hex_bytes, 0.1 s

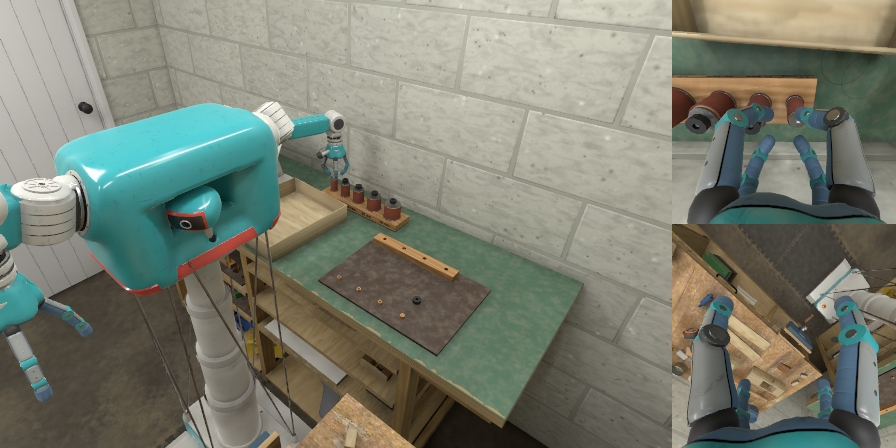R -408 446 336, -5 100 -8, 68 9 73, 126, tips 0 -73 123, 72 0 123, 0 72 123, -72 0 123. L -9 778 1465, 1 100 0, -100 1 -5, 35, tips 0 25 123, 24 0 123, 0 -24 122, -25 0 123. Base. Camera 901, -1 58 82, 100 1 0

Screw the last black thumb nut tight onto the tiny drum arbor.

8008008008008008000008008008008008008008008008008008008009177AD7D88017FC7CFAE98008008008008008008007F980C800800800800800800
